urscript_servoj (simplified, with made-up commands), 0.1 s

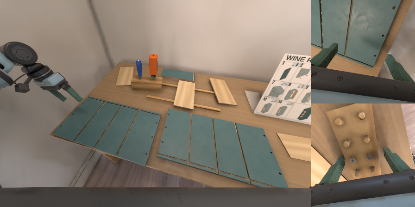R joints 122 118 -104 89 90 -77 -89, 191 -732 25, 0 0 -100, -87 50 0, 90. L joints 121 62 -88 82 104 -90 5, 545 402 116, -6 -25 -97, 26 93 -26, 110. Torso joints 340. Base. Head 0 50. Camera 213 0 476, 64 0 -77, 0 -100 0
right: servoj([2.1277, 2.0566, -1.8090, 1.5488, 1.5707, -1.3391, -1.5537])
right: rq_move(47)
left: servoj([2.1074, 1.0786, -1.5317, 1.4296, 1.8194, -1.5652, 0.0818])
left: rq_move(0)
set_torso([0.340])
set_base([0.000, 0.000, 0.0000])
set_head([0.0009, 0.8726])

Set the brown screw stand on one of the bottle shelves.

right: rq_move(140)
set_base([0.000, 0.000, 0.0003])
